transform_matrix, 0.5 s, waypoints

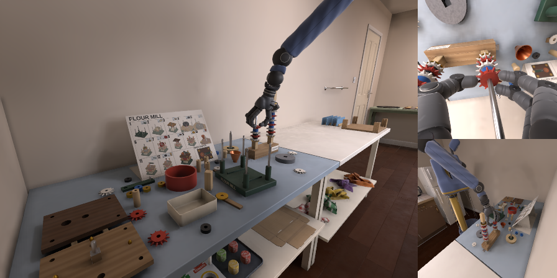R 148 -941 177, 20 -26 -95, 94 31 12, 35, tips 0 -29 158, 15 30 160, -15 26 160. Base. Camera 608 9 376, -19 -95 -25, -98 20 -1
matrix: -0.261 0.944 0.200 0.148 0.916 0.308 -0.257 -0.941 -0.304 0.116 -0.946 0.177; gripper: 0.035; thumb: 0.000 -0.029 0.158; index: 0.015 0.030 0.160; middle: -0.015 0.026 0.160
base: 0.000 0.000 0.000

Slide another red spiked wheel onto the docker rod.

matrix: -0.261 0.945 0.200 0.147 0.916 0.307 -0.257 -0.941 -0.304 0.116 -0.946 0.177; gripper: 0.045; thumb: 0.000 -0.035 0.158; index: 0.015 0.036 0.162; middle: -0.015 0.032 0.160
